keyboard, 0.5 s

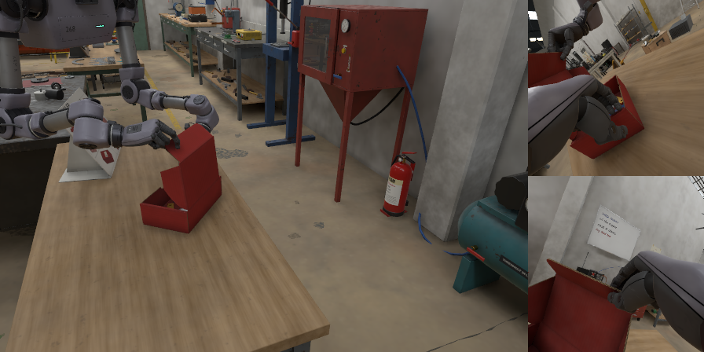R -259 404 986, 67 67 31, 72 -69 -8, 1, tips 16 41 123, 21 57 126, 5 56 127, -12 43 56, -28 40 51. L -275 586 1213, -10 93 -34, 28 36 89, 31, tips 15 -24 125, 22 -69 125, 5 -70 125, -11 -40 66, -27 -38 60. Base. Camera 1447, 1 45 89, 100 -1 0

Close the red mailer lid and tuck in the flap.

R> a19 r18 w6 i2 j4 z17 thumb -1 -12 1 index 1 8 0 middle 0 11 -2 ring 0 -1 4 little 0 -1 3 L> x2
